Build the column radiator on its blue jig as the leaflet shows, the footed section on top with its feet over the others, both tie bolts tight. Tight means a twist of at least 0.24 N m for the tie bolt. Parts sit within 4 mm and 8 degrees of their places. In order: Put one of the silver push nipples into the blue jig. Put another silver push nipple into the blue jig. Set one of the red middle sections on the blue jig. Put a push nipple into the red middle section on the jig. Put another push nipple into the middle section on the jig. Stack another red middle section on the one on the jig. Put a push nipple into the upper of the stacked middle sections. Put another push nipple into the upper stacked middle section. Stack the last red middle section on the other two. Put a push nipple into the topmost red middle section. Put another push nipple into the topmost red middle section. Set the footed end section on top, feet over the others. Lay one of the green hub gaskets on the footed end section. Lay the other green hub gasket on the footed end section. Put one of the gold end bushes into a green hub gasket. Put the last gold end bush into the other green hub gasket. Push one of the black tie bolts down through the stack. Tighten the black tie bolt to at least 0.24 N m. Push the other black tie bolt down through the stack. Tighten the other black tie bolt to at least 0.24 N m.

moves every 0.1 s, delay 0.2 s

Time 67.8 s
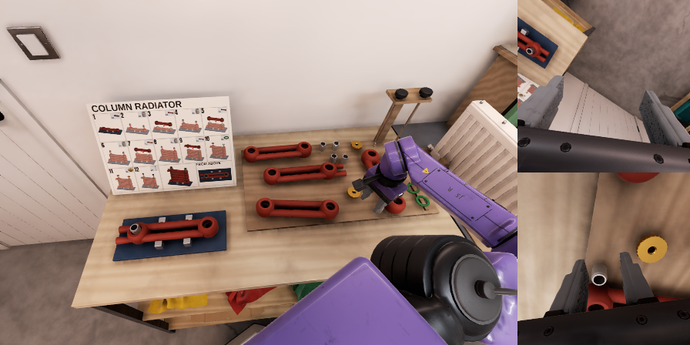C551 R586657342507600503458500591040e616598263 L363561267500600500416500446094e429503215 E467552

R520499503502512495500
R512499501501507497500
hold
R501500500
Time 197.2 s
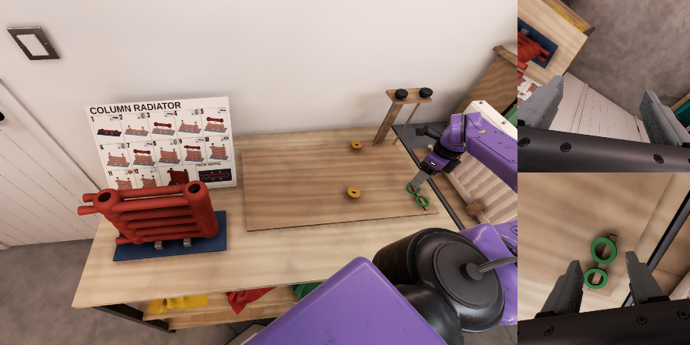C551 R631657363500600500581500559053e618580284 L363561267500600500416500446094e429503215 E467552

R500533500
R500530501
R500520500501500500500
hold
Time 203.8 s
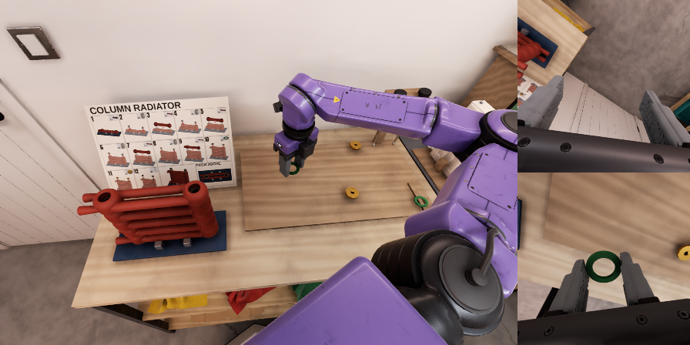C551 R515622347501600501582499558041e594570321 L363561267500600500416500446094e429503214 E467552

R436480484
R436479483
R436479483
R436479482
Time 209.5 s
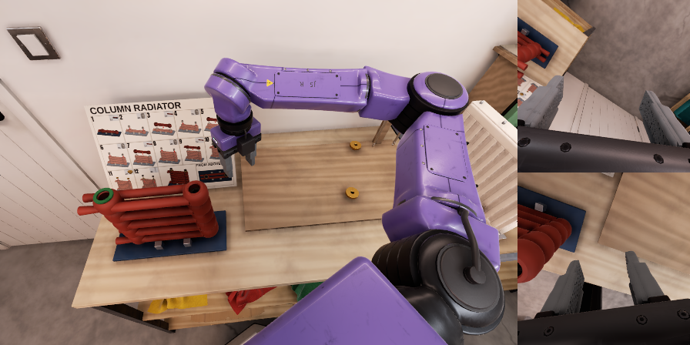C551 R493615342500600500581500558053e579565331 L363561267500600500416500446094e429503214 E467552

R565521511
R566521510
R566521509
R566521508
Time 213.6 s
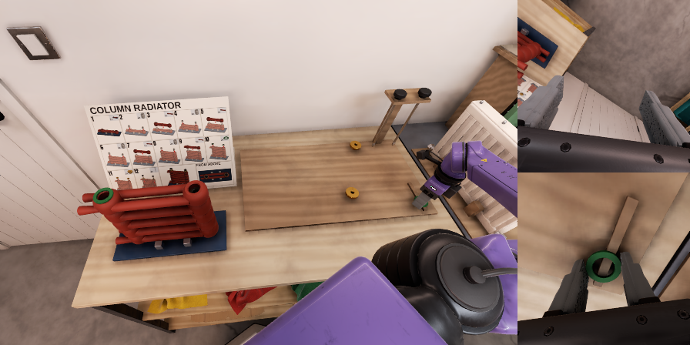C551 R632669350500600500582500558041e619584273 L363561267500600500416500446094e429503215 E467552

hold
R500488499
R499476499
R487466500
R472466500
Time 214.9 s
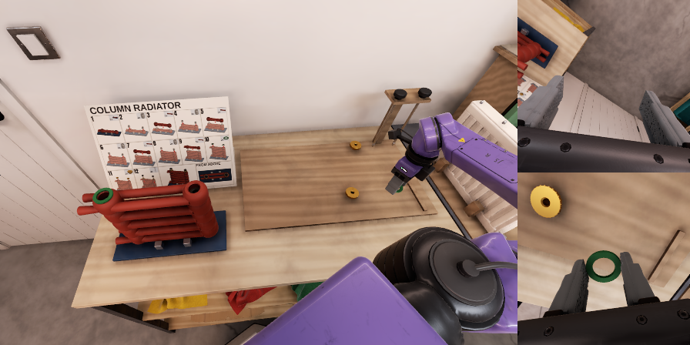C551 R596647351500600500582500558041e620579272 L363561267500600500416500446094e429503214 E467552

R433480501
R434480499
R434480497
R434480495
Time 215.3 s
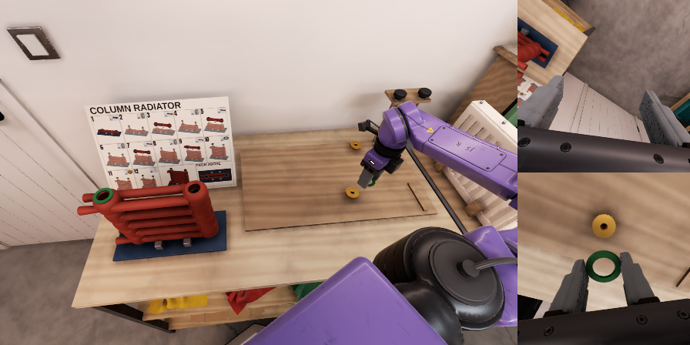C551 R573641352500600500582500558041e618578282 L363561267500600500416500446094e429503214 E467552

R434480493
R435479492
R435479490
R435479489
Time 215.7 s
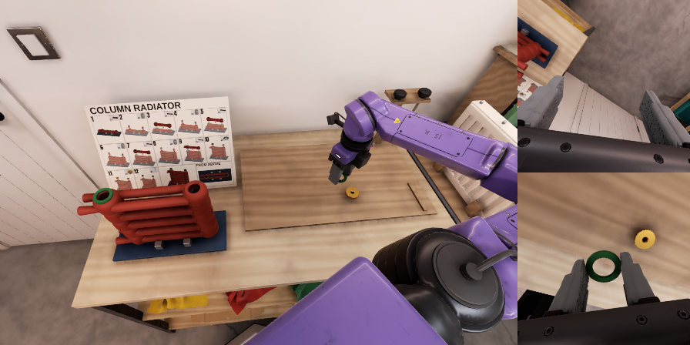C551 R550634350500600500582500558041e614577295 L363561267500600500416500446094e429503215 E467552

R435480487500499500500
R436480485
R436480484
R436480483
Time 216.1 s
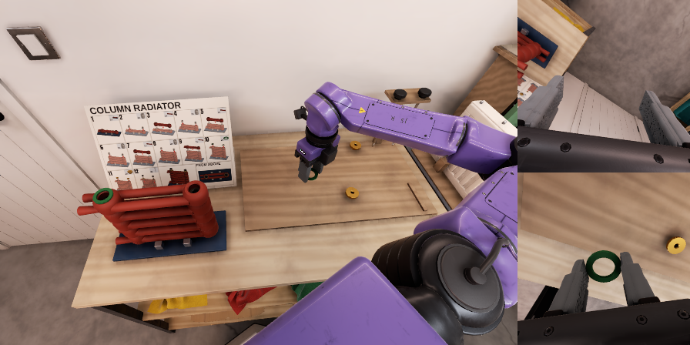C551 R528627346501600500581499558041e604573312 L363561267500600500416500446094e429503214 E467552

R436480482e453486540
R437479481
R437479479
R437479479
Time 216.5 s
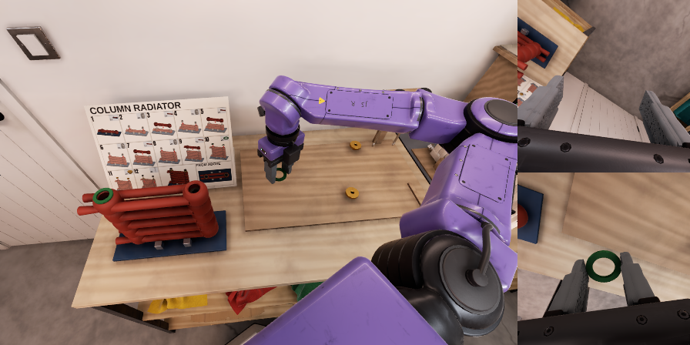C551 R506619340501600500581499558041e588567326 L363561267500600500416500446094e429503214 E467552

R437480478
R437480477
R438480476
R440480476e439491509
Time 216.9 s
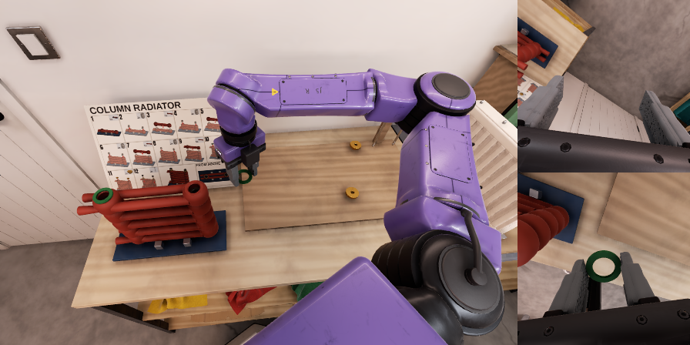C551 R484612332501600500581499558041e568562335 L363561267500600500416500446094e429503214 E467552

R449483479
R460487484
R476493491
R489496496
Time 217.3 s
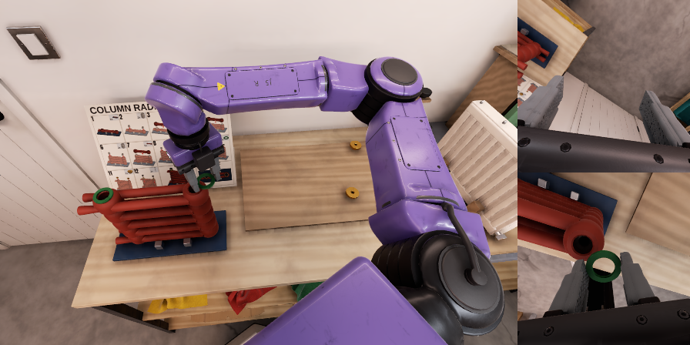C551 R466606325501600500581499558041e549558337 L364561267500600500416500446094e430503215 E467552

hold
hold
hold
R497509505
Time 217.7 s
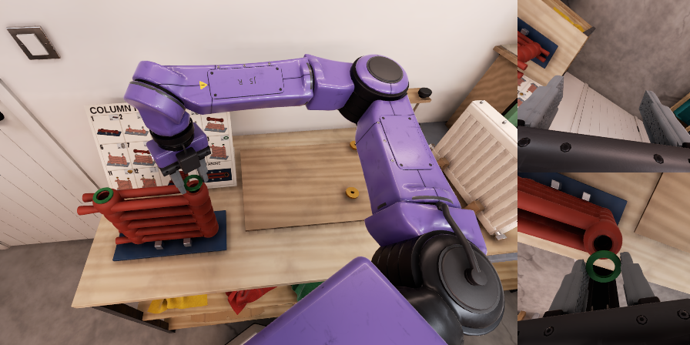C551 R463605324500600500581500558041e545558337 L363561267500600500416500446094e429503214 E467552

R494517510
R494524511
R496524508
R498517504
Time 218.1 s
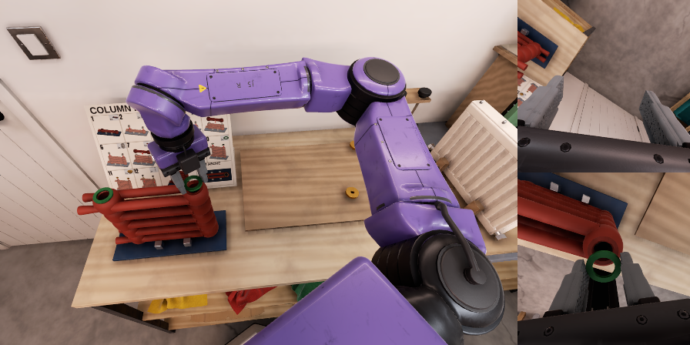C551 R462610326501600500581500558041e545560338 L363561267500600500416500446094e429503215 E467552

R499509501501500501514
R500502499501500501512
R500502499500500500500
hold
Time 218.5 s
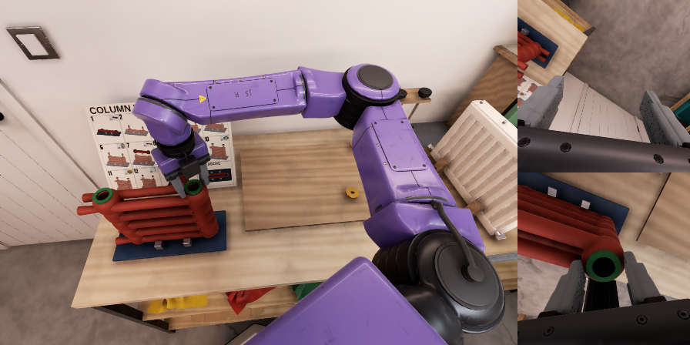C551 R461614327500600500581500558053e544562338 L363561267500600500416500446094e429503215 E467552

hold
hold
hold
R501488500500497500500
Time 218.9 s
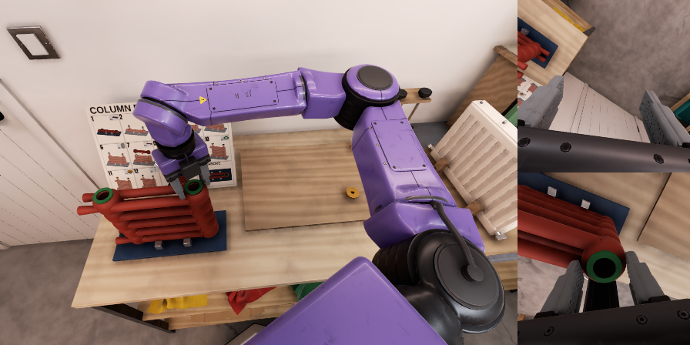C551 R461614327500600500581500558053e544562338 L363561267500600500416500446094e429503214 E467552

R502478502500494500500
R507474504500490500500
R515481507500488500500
R531494512500485500500
R545505518500482500500
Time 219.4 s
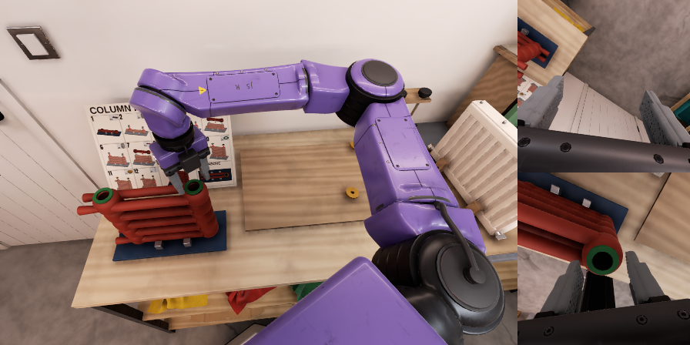C551 R463608328500600500576500565053e547558337 L364561267500600500416500446094e429503214 E467552

R556517522500481500500
R560523523500480500500
R561528523500480500500
R560529522500479499500
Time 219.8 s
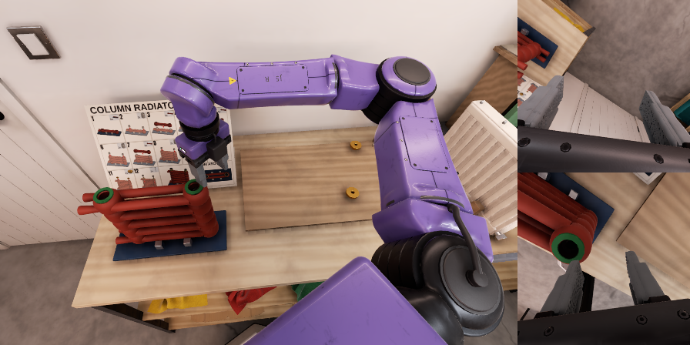C551 R478610334499600500561500579053e564560336 L363561267500600500416500446094e429503214 E467552

R560529522500479499500
R560529521500478499500
R561529520500478499500
R562530518500478500504
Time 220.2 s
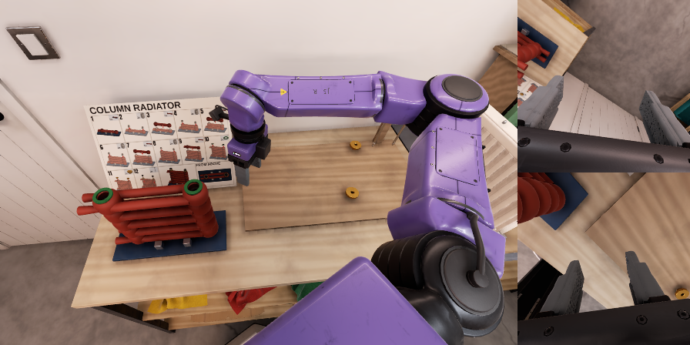C551 R499620342499600500540500592053e584565328 L363561267500600500416500446094e429503214 E467552

R563530517500478500500
R563529516500479500500
R563529515501479499497
R562529514501480499500
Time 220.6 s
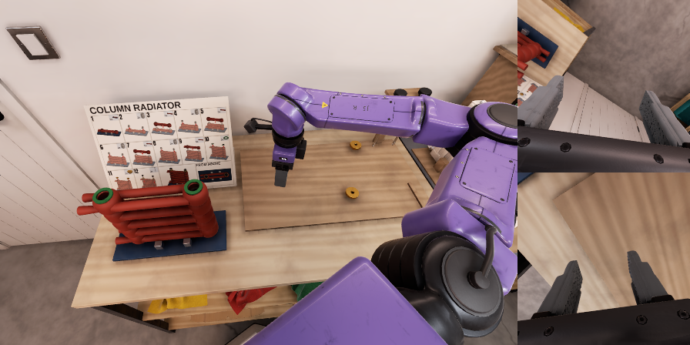C551 R520630348499600500514501599057e600572316 L363561267500600500416500446094e429503214 E467552

R563529513501481499500
R563529512500481499500e523509463
R564530511500482499500e519504465
R564529511500482499500
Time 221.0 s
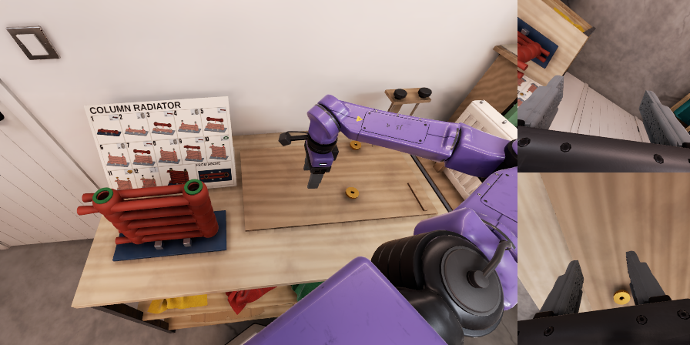C551 R542640353499600500490500600054e611577302 L363561267500600500416500446094e429503214 E467552

R564529510500483499500
R562528509500483499500
R554524507500486500500
R542519505500489500500
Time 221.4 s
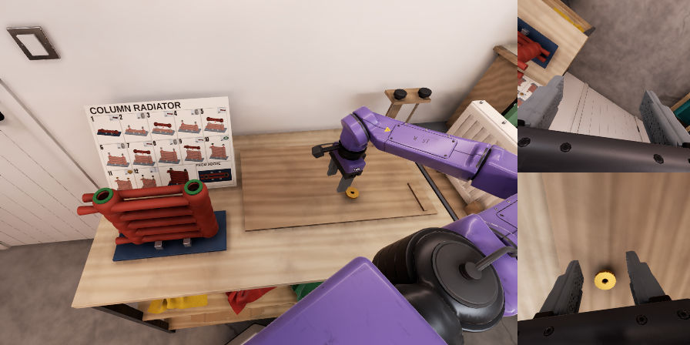C551 R564651356499600500469500595054e615578291 L363561267500600500416500446094e429503214 E467552

R526511503501493500500
hold
hold
hold
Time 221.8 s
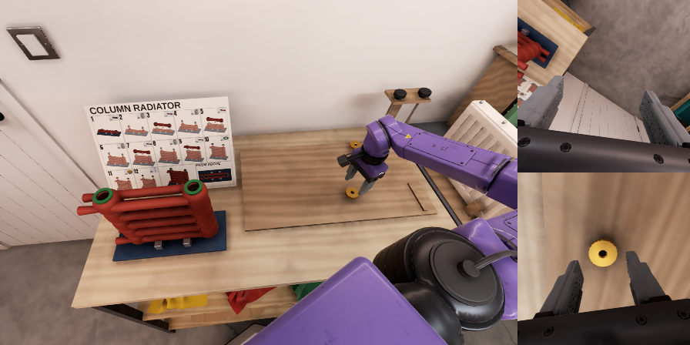C551 R577657358499600500457500590054e617578287 L363561267500600500416500446094e429503214 E467552

hold
hold
hold
R498511499
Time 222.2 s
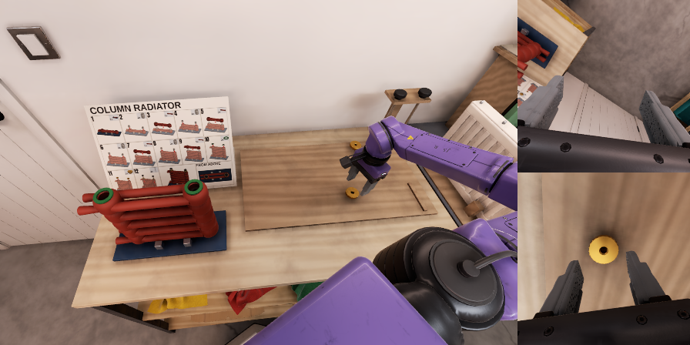C551 R578657358499600500457500590054e617578287 L363561267500600500416500446094e429503214 E467552

R496521499
R496529499
R497527500
R499519500
hold
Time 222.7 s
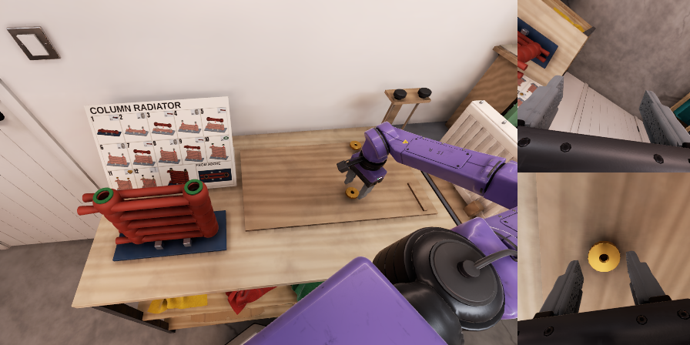C551 R577664358500600500457500590054e616579290 L363561267500600500416500446094e429503215 E467552

R500502499
R499499499500500500476
hold
hold
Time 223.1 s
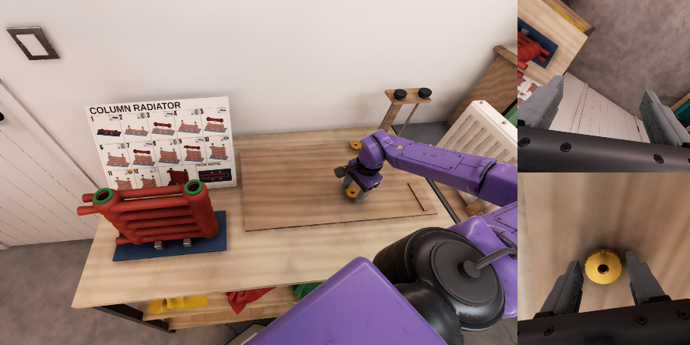C551 R577668357499600500457500590052e615579291 L363561267500600500416500446094e429503214 E467552

hold
hold
hold
R500487500
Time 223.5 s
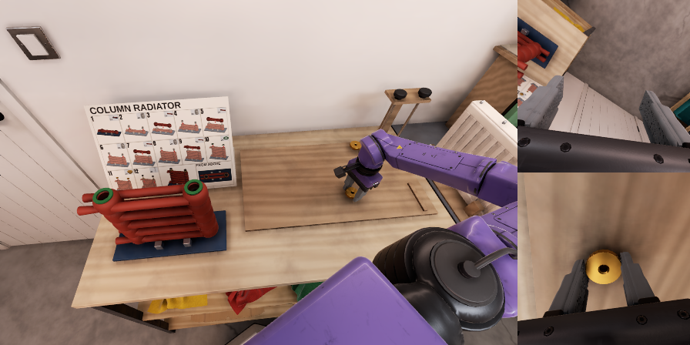C551 R576668357500600500457500590041e615579291 L363561267500600500416500446094e429503214 E467552

R498474500
R488460499
R476454497
R461452495
R452453494
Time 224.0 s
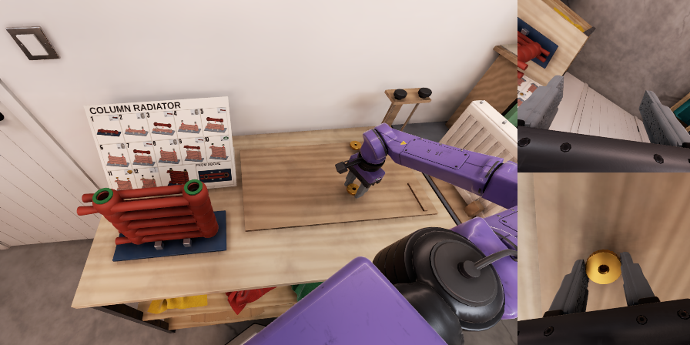C551 R574659357499600500457499590041e616578289 L363561267500600500416500446094e429503214 E467552

R447455494
R446457494
R444458494
R443460493
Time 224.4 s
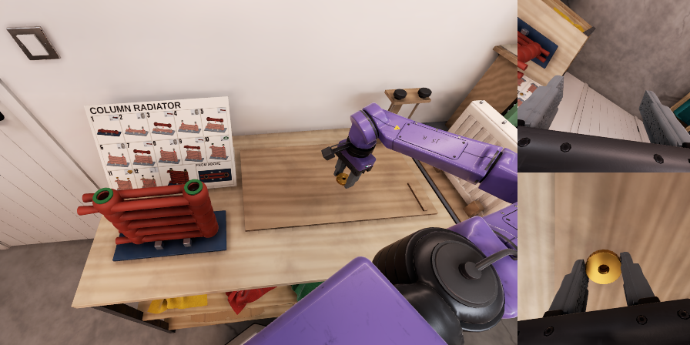C551 R559643355500600500457500590041e614577295 L363561267500600500416500446094e429503214 E467552

R442462491
R440466489
R439469489500499500500
R438472488
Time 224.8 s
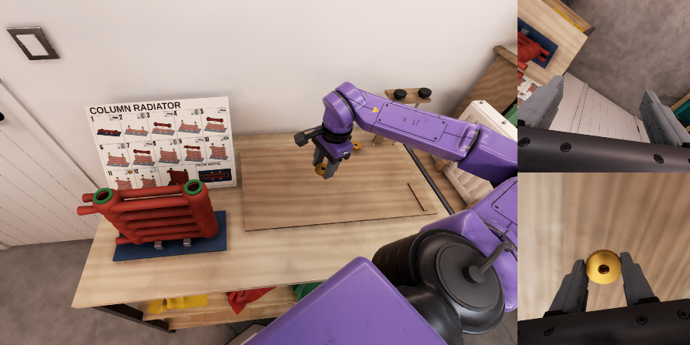C551 R539629353500600500457500590041e607574307 L363561267500600500416500446094e429503214 E467552

R437474487
R436475486
R435477485e452486536
R435479484
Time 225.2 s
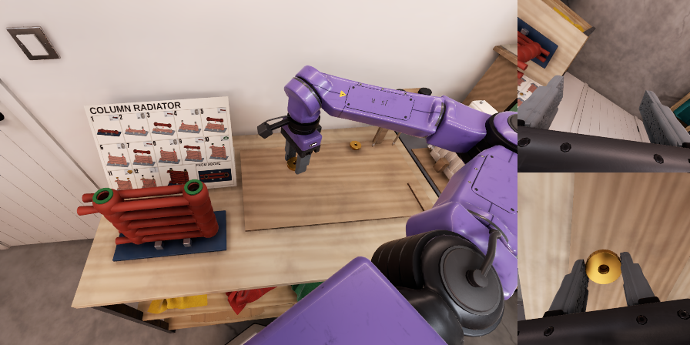C551 R518619349500600500456500590041e594568322 L363561267500600500416500446094e429503214 E467552

R435482484
R435483484
R434484484
R434485483
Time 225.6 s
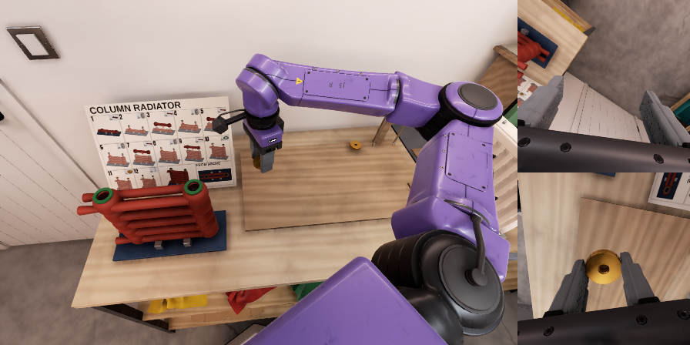C551 R495612344501600500456500590041e575563333 L363561267500600500416500446094e429503214 E467552

R433486483
R434487482
R433487482e434494501
R434487483
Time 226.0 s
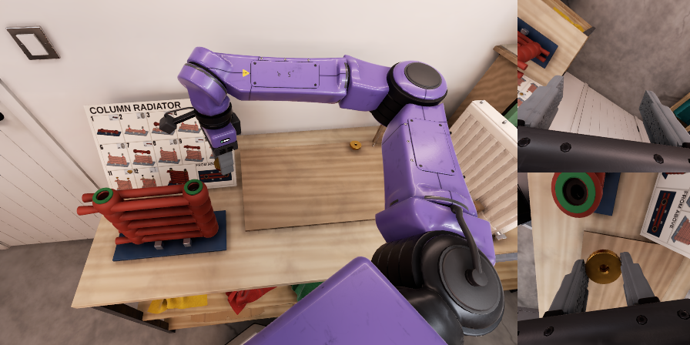C551 R472607338501600500456501590041e553558337 L363561267500600500416500446094e429503214 E467552

R433487483
R434488483
R433487483
R434488483
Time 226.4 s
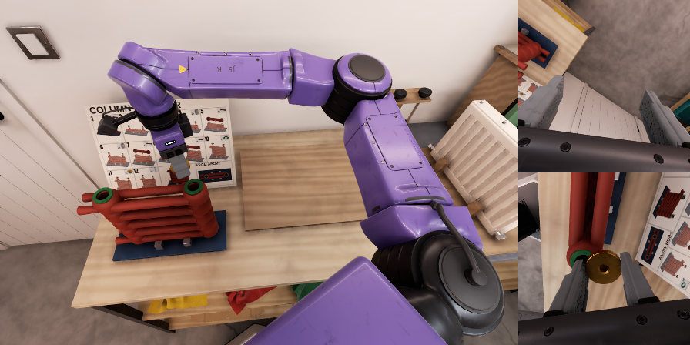C551 R450603332501600499456501590041e530556334 L364561267500600500416500446094e429503214 E467552

R434490483
R437494484
R448501488
R463508492
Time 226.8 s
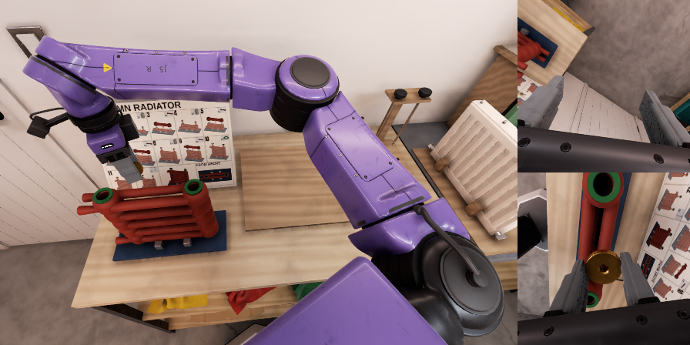C551 R427599326501600499456501590041e507553323 L364561267500600500416500446094e429503214 E467552

R481509497
hold
hold
R501500502
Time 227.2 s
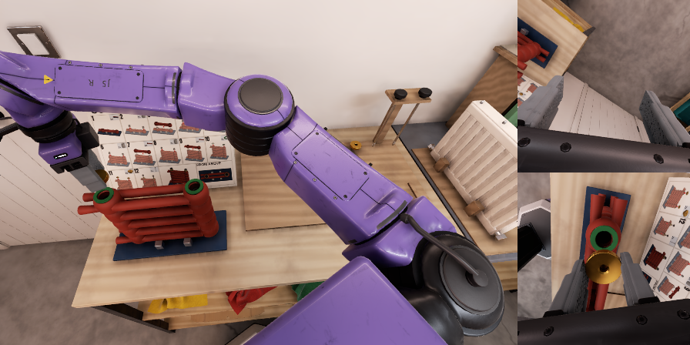C551 R415601323500600500456501590041e498555316 L364561267500600500416500446094e430503215 E467552

hold
R499501500
R495508498
R492516496
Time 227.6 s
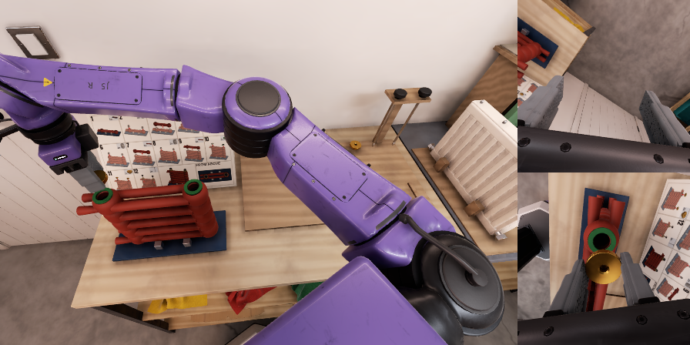C551 R414601323500600500456500590041e498555316 L363561267500600500416500446094e429503214 E467552

R492523496
R494525497
R498523499
R500519499
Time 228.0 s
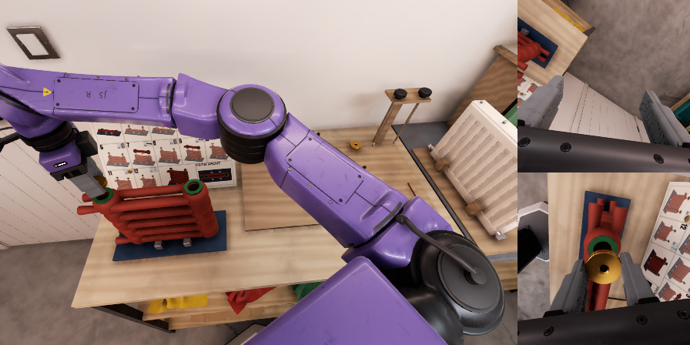C551 R412607322500600500456500590041e495559315 L363561267500600500416500446094e429503214 E467552

R501511500
R500505500500500500514
R500501500500500500513
hold
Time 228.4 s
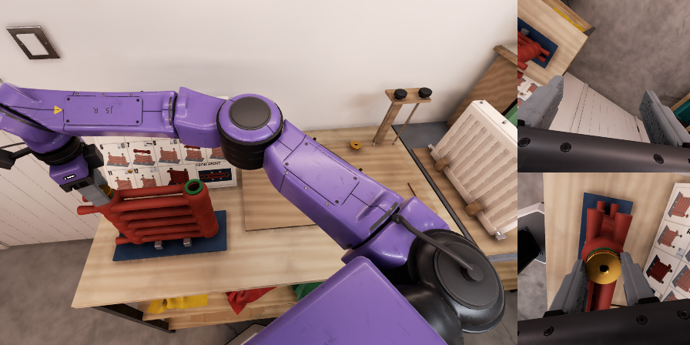C551 R412613322500600500456500590041e495562316 L363561267500600500416500446094e429503214 E467552

hold
hold
hold
R502490501
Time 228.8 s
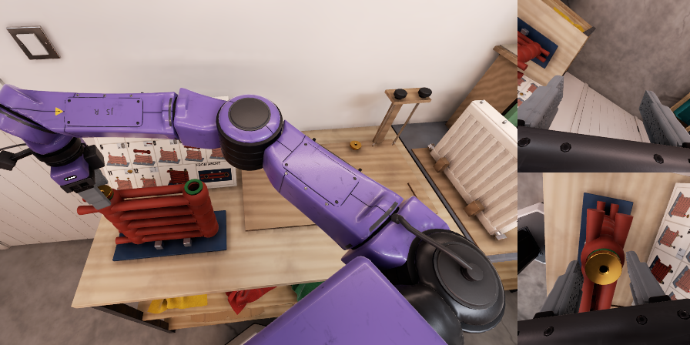C551 R412613322500600500456500590054e495562316 L364561267500600500416500446094e429503214 E467552

R506481503501500499500
R520478510501500498500
R536484517501500497500
R551493526501500497500
R560501531501500497500e553498538
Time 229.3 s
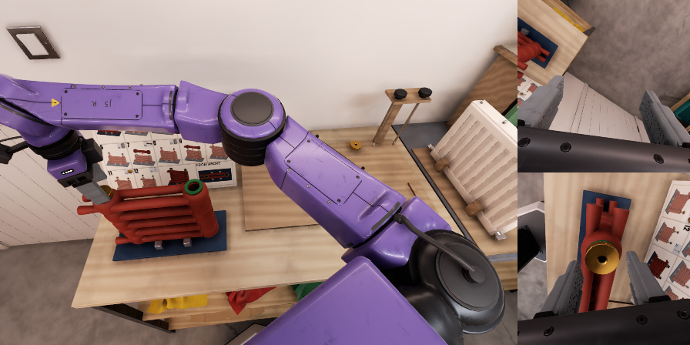C551 R415608324501600501456500590054e500558319 L364561267500600500416500446094e430503215 E467552

R564506533501500497500
R565508532501500496500
R565508531501500496500
R564508531502500496500
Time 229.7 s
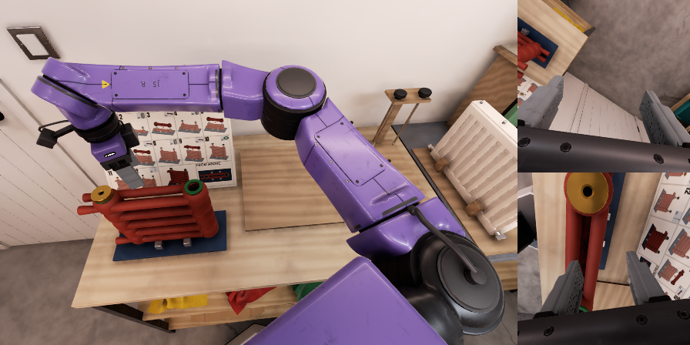C551 R435608333504600502456500590054e519557331 L363561267500600500416500446094e429503214 E467552

R564508532502500496500
R565508533502500496500
R565509533501500496500
R565510532501500496500
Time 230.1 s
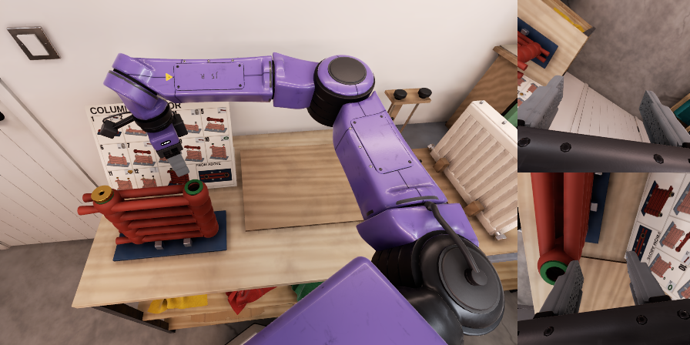C551 R457610344508600505456499590054e539557337 L363561267500600500416500446094e429503215 E467552

R564511532501501495500e551504499
R564511532501501495500e548507497
R563512532501500496500
R564513532502500496500
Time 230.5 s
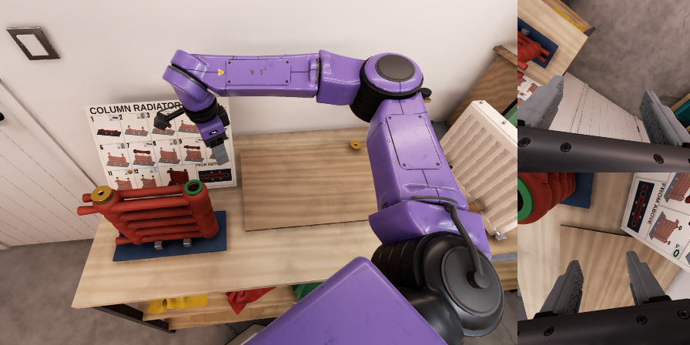C551 R479614355512599506456500590054e557558337 L363561267500600500416500446094e429503214 E467552

R564514532502500496500
R564514532502500496500
R563515531501500496500
R562516531502500496500
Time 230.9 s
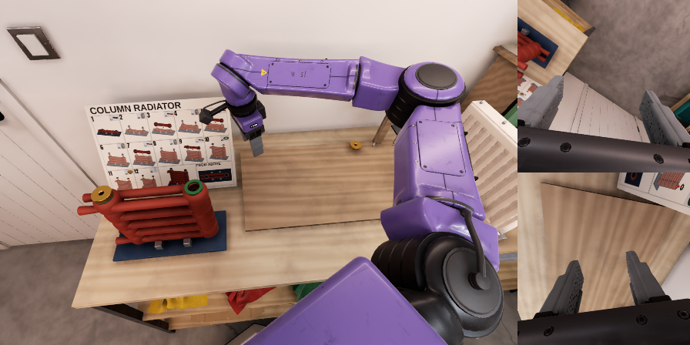C551 R501618366516598508456500590054e573560333 L363561267500600500416500446094e429503214 E467552

R562518531502500496500
R562519532502500496500
R563519532502501496500
R562520531502501496500
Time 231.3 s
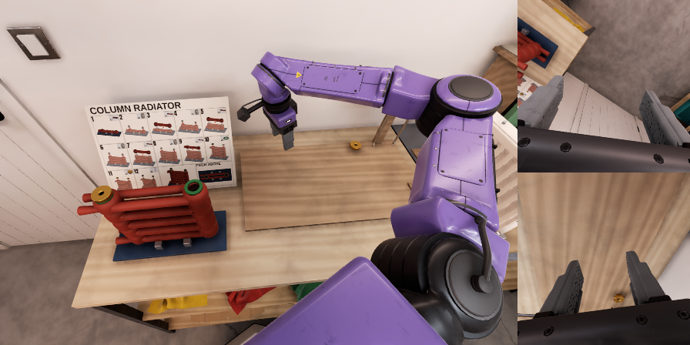C551 R522624377520598510456500590054e584564328 L363561267500600500416500446094e429503214 E467552

R562521531502500496500
R561522531502500496500
R561522531502500496500
R560523530502500497500
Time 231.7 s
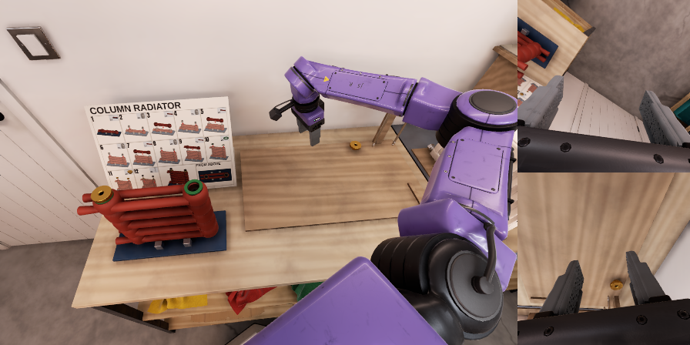C551 R544631387524596511456500590054e592567324 L363561267500600500416500446094e429503214 E467552

R560523530502500497500e509511494
R560524530502500497500
R561523530502500496500
R560523531502500496500
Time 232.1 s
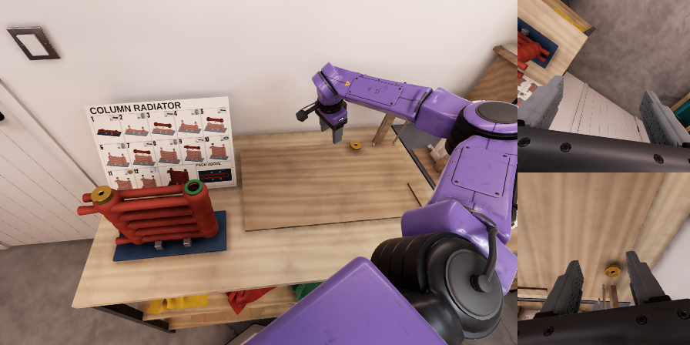C551 R564639398527595513457500590054e594570322 L363561267500600500416500446094e429503214 E467552

R559525530502500497500
R555527529502500497500
R545528523503500497500
R531527516503500497500
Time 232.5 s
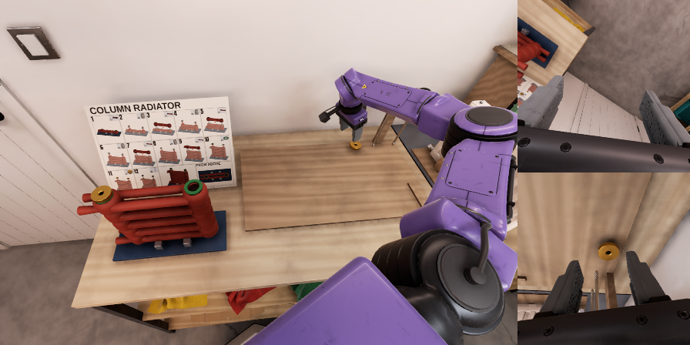C551 R585647408531594514457501590054e592573324 L363561267500600500416500446094e429503214 E467552

R516518509
R506509504
hold
hold
